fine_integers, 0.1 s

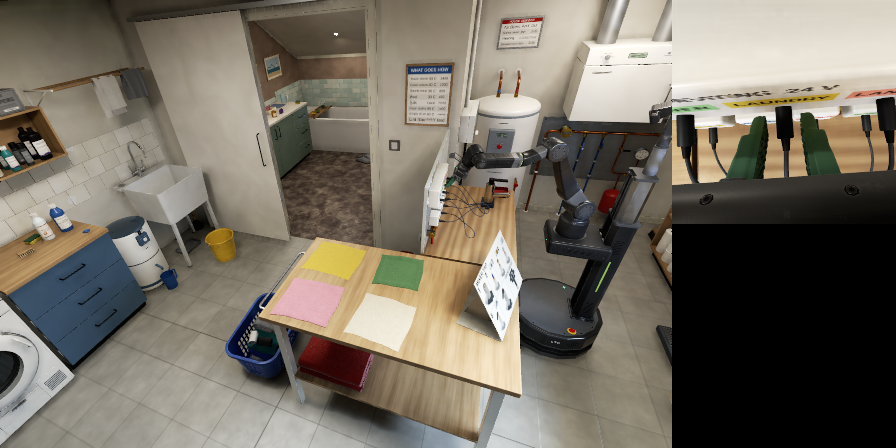R 748 206 341, 52 0 -85, 1 -100 0, 27. Base. Camera 601 1948 1252, 37 -74 -56, -92 -39 -9
74834,20633,34060,-30230,-91,-8506,2662,0,0,0

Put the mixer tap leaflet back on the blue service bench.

74572,20645,34398,-30240,-118,-8520,2662,6,-1,0
